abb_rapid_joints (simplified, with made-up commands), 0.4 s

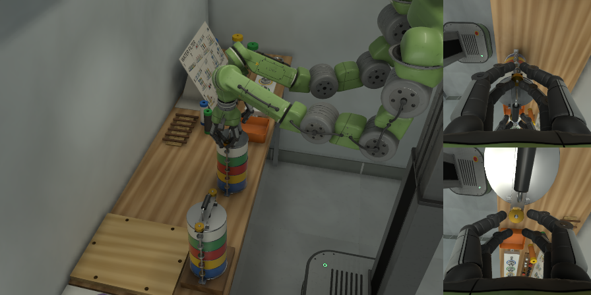R joints -13 16 46 53 115 154 121, 570 -87 258, 0 0 -100, 99 11 0, 33, tips 17 -25 146, 18 24 146, -18 16 144, -18 -16 144. L joints -13 11 65 34 127 140 -42, 573 83 272, 2 -2 -100, 100 -1 2, 6, tips 18 11 147, 18 -11 147, -18 -11 146, -18 11 146. Torso joints 845. Base. Camera 294 1243 1224, 19 -75 -63, -97 -24 -1
T_ROB_R: MoveAbsJ [-12.8,16.3,45.6,53.0,114.6,154.1,121.2], v10, fine, tool0;
T_ROB_R: g_MoveTo 32.9;
T_ROB_R: Set_thumb [17.2,-24.6,146.1];
T_ROB_R: Set_index [18.4,24.3,146.3];
T_ROB_R: Set_middle [-18.4,15.8,144.0];
T_ROB_R: Set_ring [-18.4,-16.1,144.1];
T_ROB_L: MoveAbsJ [-12.6,10.8,65.5,33.9,126.9,140.0,-41.8], v10, fine, tool0;
T_ROB_L: g_MoveTo 6.0;
T_ROB_L: Set_thumb [18.4,11.3,146.8];
T_ROB_L: Set_index [18.4,-10.7,146.7];
T_ROB_L: Set_middle [-18.4,-11.1,145.9];
T_ROB_L: Set_ring [-18.4,10.8,146.1];
Set_torso [845.4];
Set_base [0.0,0.0,0.0];

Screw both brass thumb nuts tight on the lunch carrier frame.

T_ROB_R: MoveAbsJ [-12.7,17.4,45.7,51.0,116.4,152.0,113.6], v20, fine, tool0;
T_ROB_R: g_MoveTo 31.4;
T_ROB_R: Set_thumb [17.8,-24.2,146.2];
T_ROB_R: Set_index [18.4,23.9,146.1];
T_ROB_R: Set_middle [-18.4,22.6,145.6];
T_ROB_R: Set_ring [-18.4,-24.2,146.5];
T_ROB_L: MoveAbsJ [-13.0,11.0,62.9,34.0,127.4,138.1,-40.2], v30, fine, tool0;
T_ROB_L: g_MoveTo 6.2;
T_ROB_L: Set_thumb [18.4,11.4,147.3];
T_ROB_L: Set_index [18.4,-11.0,146.9];
T_ROB_L: Set_middle [-18.4,-33.4,152.9];
T_ROB_L: Set_ring [-18.4,26.1,151.2];
Set_torso [844.3];
